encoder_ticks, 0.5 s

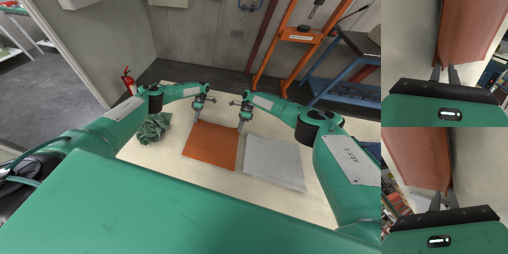R joints 76 8 -112 37 117 -94 -63, 644 -136 831, -56 1 -83, 83 -1 -56, 20. L joints 71 9 -97 36 102 -99 -63, 643 144 825, -57 -1 -82, -82 0 57, 20. Torso joints 710. Base. Head 17 54. Camera 127 22 1490, 55 17 -82, 30 -95 0
2909,2140,777,2474,3377,978,1332,20,2851,2152,949,2459,3212,918,1335,20,710,0,0,2048,2245,2668

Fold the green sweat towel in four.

2919,2150,779,2496,3370,994,1343,20,2857,2157,952,2473,3207,928,1343,20,710,0,0,2048,2244,2668
